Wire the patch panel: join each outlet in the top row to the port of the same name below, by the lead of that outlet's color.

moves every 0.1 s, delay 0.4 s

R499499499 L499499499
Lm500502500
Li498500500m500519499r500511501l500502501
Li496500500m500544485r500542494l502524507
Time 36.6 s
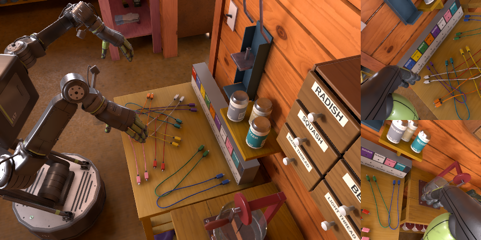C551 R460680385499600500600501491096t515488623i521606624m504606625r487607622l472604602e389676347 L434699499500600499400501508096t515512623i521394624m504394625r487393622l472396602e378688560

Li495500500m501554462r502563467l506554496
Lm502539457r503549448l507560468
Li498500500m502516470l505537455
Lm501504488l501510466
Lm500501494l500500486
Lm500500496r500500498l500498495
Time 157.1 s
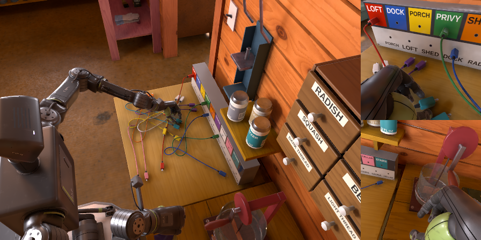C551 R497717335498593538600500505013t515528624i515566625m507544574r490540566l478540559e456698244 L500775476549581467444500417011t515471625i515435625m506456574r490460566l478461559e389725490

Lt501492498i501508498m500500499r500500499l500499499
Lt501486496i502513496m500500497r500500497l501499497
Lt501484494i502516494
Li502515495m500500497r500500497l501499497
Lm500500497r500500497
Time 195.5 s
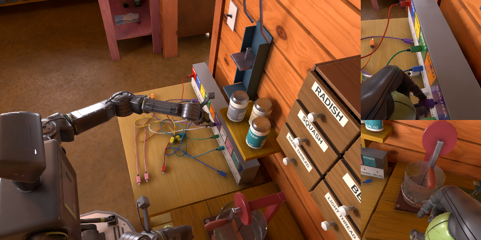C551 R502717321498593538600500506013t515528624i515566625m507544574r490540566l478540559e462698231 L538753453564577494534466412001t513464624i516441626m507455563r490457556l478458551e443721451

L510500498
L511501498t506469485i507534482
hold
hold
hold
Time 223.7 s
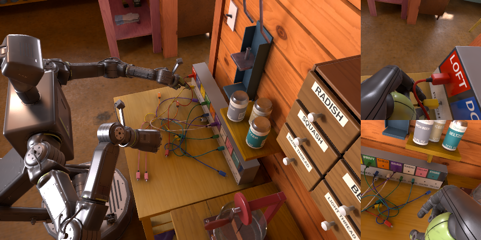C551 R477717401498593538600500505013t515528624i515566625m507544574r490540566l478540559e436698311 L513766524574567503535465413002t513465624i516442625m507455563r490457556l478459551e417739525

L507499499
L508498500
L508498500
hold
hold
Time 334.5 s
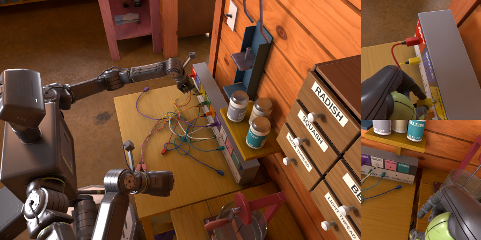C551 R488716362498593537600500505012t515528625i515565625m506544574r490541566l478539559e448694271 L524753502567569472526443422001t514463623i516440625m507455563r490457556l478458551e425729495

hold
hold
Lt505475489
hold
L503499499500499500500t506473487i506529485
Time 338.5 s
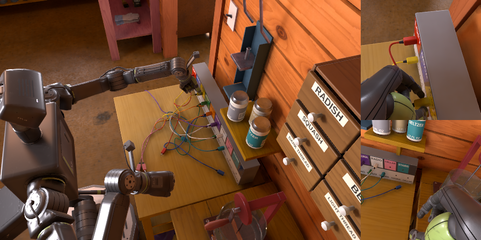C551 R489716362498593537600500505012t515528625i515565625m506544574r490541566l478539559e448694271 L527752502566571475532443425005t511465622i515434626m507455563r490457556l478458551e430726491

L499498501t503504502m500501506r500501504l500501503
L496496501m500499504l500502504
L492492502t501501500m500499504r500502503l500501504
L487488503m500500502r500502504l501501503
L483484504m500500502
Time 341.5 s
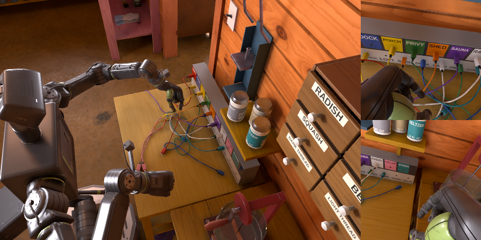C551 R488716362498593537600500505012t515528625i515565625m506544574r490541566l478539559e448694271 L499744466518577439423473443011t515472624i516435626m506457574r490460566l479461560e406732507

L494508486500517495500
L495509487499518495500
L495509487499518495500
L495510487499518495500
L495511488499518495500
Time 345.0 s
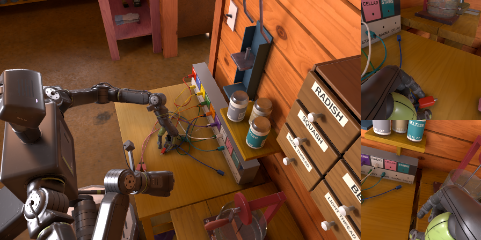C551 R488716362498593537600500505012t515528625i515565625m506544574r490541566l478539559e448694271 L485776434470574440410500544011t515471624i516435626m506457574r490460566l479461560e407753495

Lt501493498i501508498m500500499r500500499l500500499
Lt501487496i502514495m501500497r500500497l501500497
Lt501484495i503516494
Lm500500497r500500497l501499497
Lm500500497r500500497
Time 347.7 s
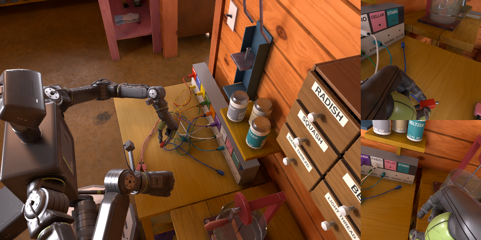C551 R489716362498593537600500505012t515528625i515565625m506544574r490541566l478539559e448694271 L485766436473576441409500542003t515467624i516443625m507455563r490458556l478459551e407749498

L471484503513487500500
L471484505513487501500
L471484508513486501500
L471484511512486502500
L471485515511486504500
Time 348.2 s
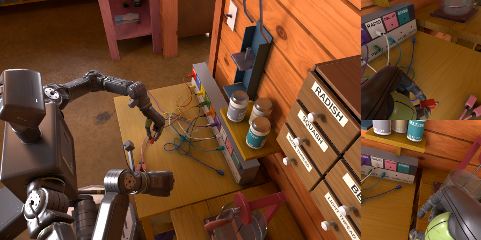C551 R488716362498593537600500505012t515528625i515565625m506544574r490541566l478539559e448694271 L473760437487588455402497521003t514467624i516443626m507455562r490457556l478458551e397742507

L471486522510486505500
L472488529508486505500
L478492536504488505500
L485495541501490504500
L493498544500491504500
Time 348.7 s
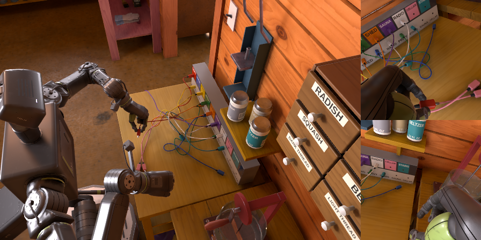C551 R488716362498593537600500505012t515528625i515565625m506544574r490541566l478539559e448694271 L457752443494596474401492493003t513466624i516443626m507455562r490457556l478458551e394734512

L502501544500492504500
L512503542499494504500
L520505539499495503500
L527506535499497503500t508471488
L532507531499498503500
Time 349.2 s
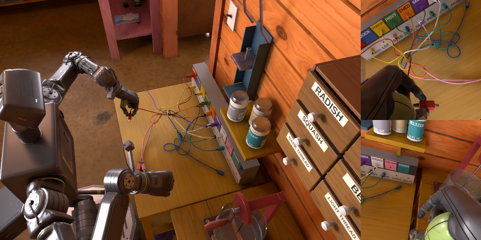C551 R488716362498593537600500505012t515528625i515565625m506544574r490541566l478539559e448694271 L447748464492597479405486471002t512466624i516443626m507455562r490457556l478458551e376723518

L535508527499497502500
L536508524499495501500
L536509522497490501500
L534508519496485500500e523507494
L530507516496482499500
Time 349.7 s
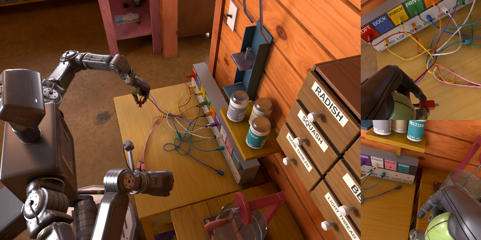C551 R488716362498593537600500505012t515528625i515565625m506544574r490541566l478539559e448694271 L458751484487596475409478464003t512466624i516443626m507455562r490457556l478458551e376724518

L526505513496481498500
L522505510495482497500
L520504509496482497500
L518504508496482497500
L517504507496482497500
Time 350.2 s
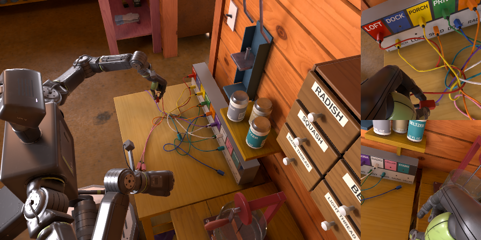C551 R488716362498593537600500505012t515528625i515565625m506544574r490541566l478539559e448694271 L477756496491594466419474447003t513467624i516443626m507455562r490457556l478458551e390729515

L516504507496482496500t507470487i506528486
L515503506497481496500
L514503505497481496500
L514503504497482496500
L513503505497482496500
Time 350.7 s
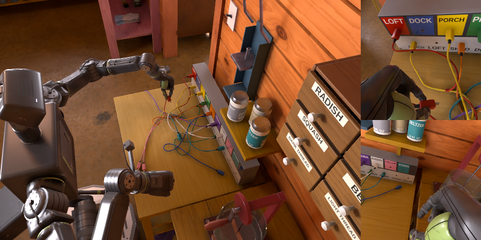C551 R488716362498593537600500505012t515528625i515565625m506544574r490541566l478539559e448694271 L489759500509590458440471425003t514467624i516443625m507455562r490457556l478458551e397732511

L513503504498482495500
L512503503498482495500t503471487
L512503503498482495500
L512503503499482495500
L512503502499482495500e511504492
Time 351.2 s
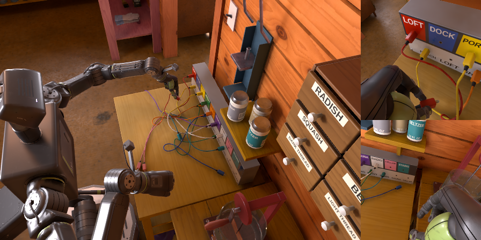C551 R488716362498593537600500505012t515528625i515565625m506544574r490541566l478539559e448694271 L498761504530586459467469411003t517467624i516443626m507455562r490457556l478458551e402735508

L512503502499482495500t502471488e512503492
L512502502500482495500e513504490
L511503501500482495500e514505488
L511502501500482495500
L510502501500484495500
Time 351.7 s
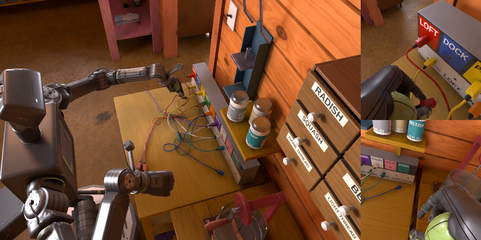C551 R488716362498593537600500505012t515528625i515565625m506544574r490541566l478539559e448694271 L506764506550581470496468405003t517466624i516443626m507455562r490457556l478458551e408739504

L508502501501487496500t501471487
L506501501501489497500t502470487i506530485
L505500500500492498500
L503500500500494498500
L501500501501496499500
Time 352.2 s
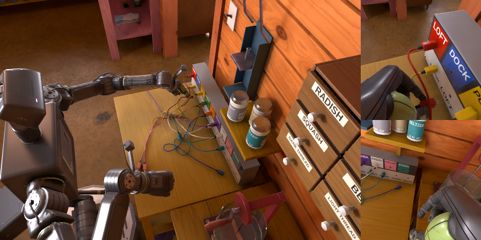C551 R488716362498593537600500505012t515528625i515565625m506544574r490541566l478539559e448694271 L514765507564576489524466409003t517467624i516443626m507455562r490457556l478458551e415741498

L500500500
hold
hold
hold
hold
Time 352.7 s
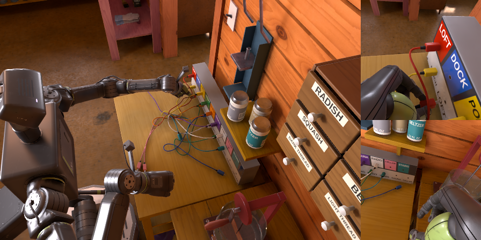C551 R488716362498593537600500505012t515528625i515565625m506544574r490541566l478539559e448694271 L516766508568573500536466413003t516466624i516443626m507455562r490457556l478458551e419742494

hold
hold
L503499501500503497500
L506500501501506495500
hold
L500499501500502499500
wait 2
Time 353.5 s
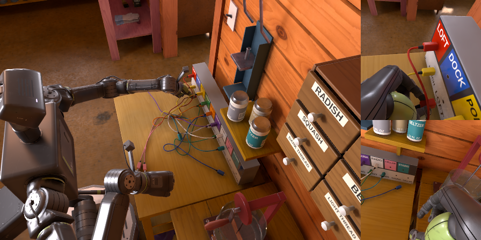C551 R488716362498593537600500505012t515528625i515565625m506544574r490541566l478539559e448694271 L518766508570571498532466412003t516466624i516443626m507455562r490457556l478458551e419742494

hold
L500499500501500497500
L500499501501500496500
L501500501501500497500
L502499501
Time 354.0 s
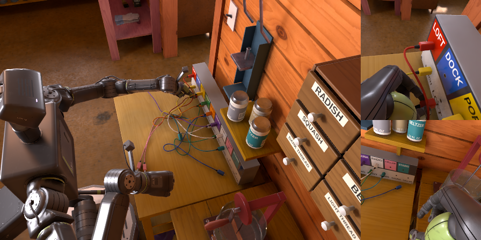C551 R488716362498593537600500505012t515528625i515565625m506544574r490541566l478539559e448694271 L518766508571570496529466411003t516466624i516443626m507455562r490457556l478458551e418742495

L503499501
L503498501
L503498501
L503499501
L503499501
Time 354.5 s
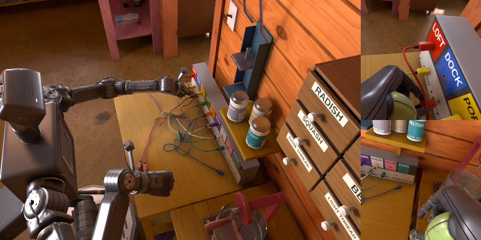C551 R488716362498593537600500505012t515528625i515565625m506544574r490541566l478539559e448694271 L519766509574567497527466410003t516466624i516443626m507455562r490457556l478458551e417744495

hold
hold
hold
L504499499500498500500t505467485i507533482
L507499498500497501500i507534482
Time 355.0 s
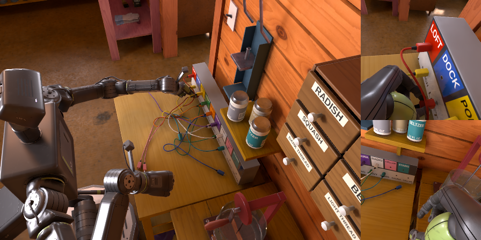C551 R488716362498593537600500505012t515528625i515565625m506544574r490541566l478539559e448694271 L520766509574568497528466410002t514466624i516443626m507455562r490457556l478458551e418743494

L509498497
L509498497499499500500t506467485
L509499497
L509499497
hold
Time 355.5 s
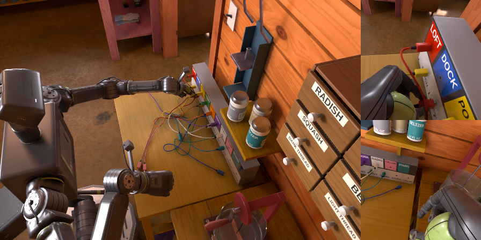C551 R488716362498593537600500505012t515528625i515565625m506544574r490541566l478539559e448694271 L521766509573569499531466411002t513465624i516442626m507455562r490457556l478458551e420743493

hold
hold
L503499499t506471487i507533483m500500501
L500499500t504485494i503518492m500500504r500502503l500500502
L500499500t502501500i500500498m500501508r500501505l501503505
L500498500t502507501i499493499r500502506l500502504
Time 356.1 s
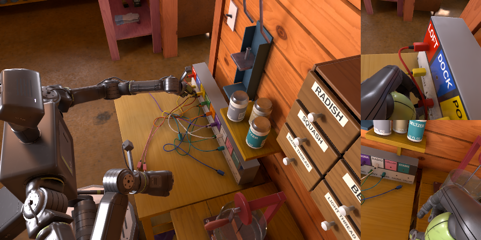C551 R488716362498593537600500505012t515528625i515565625m506544574r490541566l478539559e448694271 L522766509572569500532466412001t512464624i516441626m507455562r490457556l478458551e422741491

L499497500t502508501i499493500
L498497500t502508501i499493500m499500502l500500502
L497498499i500498500m499500502r500500502
Lt501504500m500500502r500500502
Lt500502500i500501500m500500502r500500502l500500502
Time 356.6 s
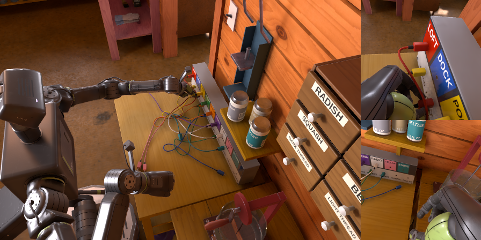C551 R489716362498593537600500505012t515528625i515565625m506544574r490541566l478539559e448694271 L522766509573568499531465411005t514467624i515438625m507456570r490459561l479461556e421742492

Lm500500502r500500502
L499498500
L496496500t499500500l501500501e498497504
L492493499
L487489499t500499500
L483485499
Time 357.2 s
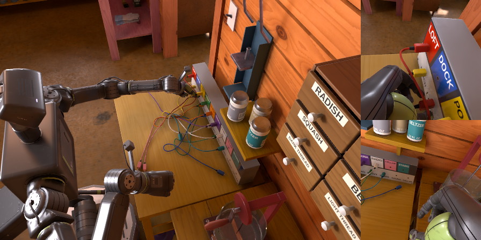C551 R488716362498593537600500505012t515528625i515565625m506544574r490541566l478539559e448694271 L522765509573568499531465412015t516474624i515434625m506456573r490460565l478461559e421742492

L478480498501502501500t500499500
L474476495501505501500t500499500
L475475492501510503500
L477476488502515504500
L479478487503517505500e484488516
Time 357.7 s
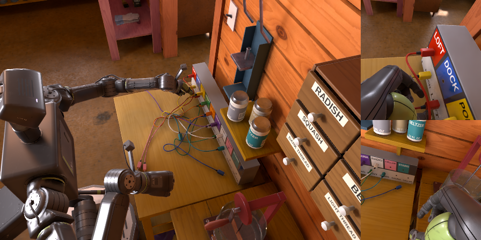C551 R488716362498593537600500505012t515528625i515565625m506544574r490541566l478539559e448694271 L517761509573568499531465411014t515473624i515434625m506456574r490460566l479461560e417741496

L480480486504517505500
L480481485504517504500
L480482485503516504500
L479483485504516504500
L479483485504517504500
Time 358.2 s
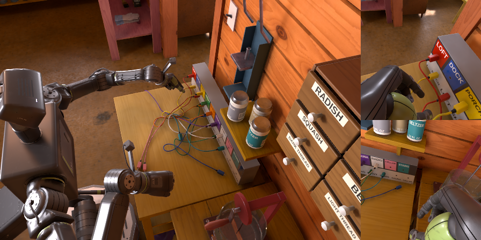C551 R488716362498593537600500505012t515528625i515565625m506544574r490541566l478539559e448694271 L504749503568573487514470406013t515472624i515434625m506456574r490460566l479461560e408738504

L479484484504517504500
L478484483505517503500
L478484483505517503500
L478484483505517503500
L478484483505516502500
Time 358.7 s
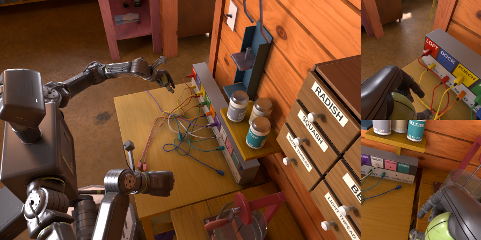C551 R488716362498593537600500505012t515528625i515565625m506544574r490541566l478539559e448694271 L493740494555579474486478404013t515472624i515434625m506456574r490460566l479461560e401733510

L478484483505516502500e489488507
L478485483505517502500
L478485482505517502500
L478484482506517501500
L478483482506517501500
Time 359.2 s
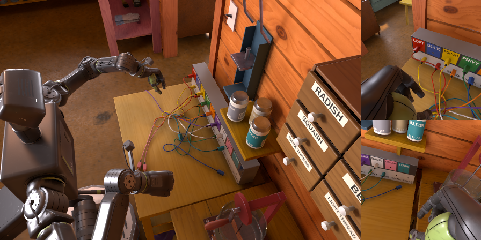C551 R488716362498593537600500505012t515528625i515565625m506544574r490541566l478539559e448694271 L480732485541585467457486411013t515472624i515434625m506456574r490460566l479461560e395728513

L478483483506516500500
L479484483505516500500
L481486484505514500500
L484487487504512500500
L487490490503509500500
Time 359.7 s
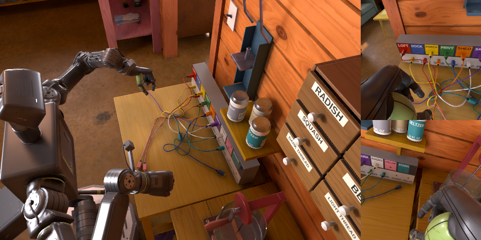C551 R488716362498593537600500505012t515528625i515565625m506544574r490541566l478539559e448694271 L468724475528590465431493427013t515472624i515434625m506456574r490460566l479461560e391723516

L491493493502507500500
L495496496
hold
hold
hold
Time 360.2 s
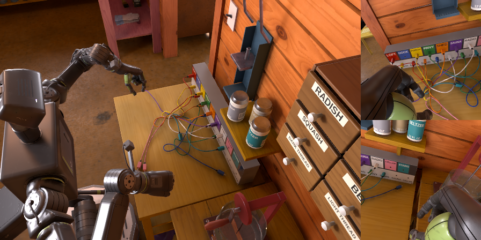C551 R488716362498593537600500505012t515528625i515565625m506544574r490541566l478539559e448694271 L458717467520592468416499446013t515472624i515434625m506456574r490460566l479461560e390719517

hold
hold
L501500500
hold
L500499500
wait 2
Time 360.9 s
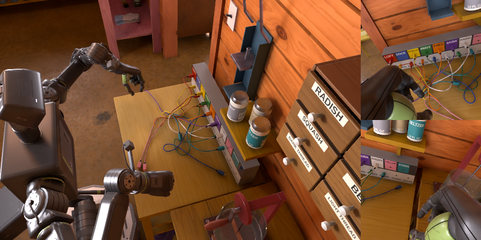C551 R488716362498593537600500505012t515528625i515565625m506544574r490541566l478539559e448694271 L457716466519593468414500449013t515472624i515434625m506456574r490460566l479461560e390718517

B500499500
B500492500
B500479500
B500464500
B499452500
B499446500
B499445500
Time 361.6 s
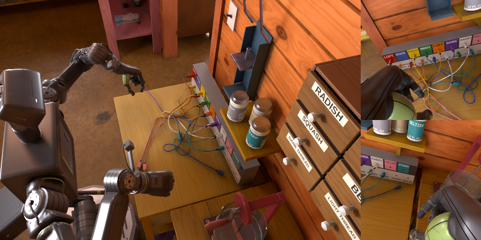C551 R488716362498593537600500505012t515528625i515565625m506544574r490541566l478539559e448694270 L457716466519593467414500449013t515472624i515434625m506456574r490460566l479461560e390718516

B500449500
B500457500
B500469500
B500483500
hold
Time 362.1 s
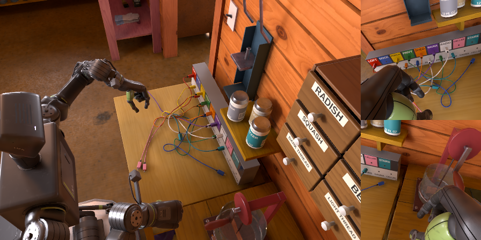C551 R496717336498593538600500505012t515528625i515565625m506544574r490541566l478539559e455694245 L465716440519593468414500449013t515472624i515434625m506456574r490460566l479461560e398718491

hold
hold
hold
hold
hold
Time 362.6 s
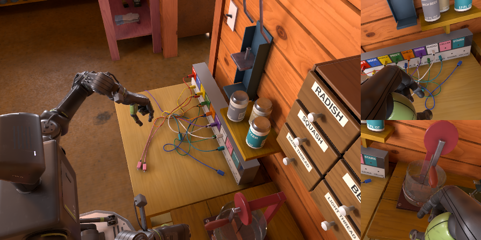C551 R500716322498593538600500505012t515528625i515565625m506544574r490541566l478539559e460694232 L469716426519593468414500448013t515472624i515434625m506456574r490460566l479461560e400718478

hold
hold
L503505504500501500500
L508511508501502501500
L513517512502503501500
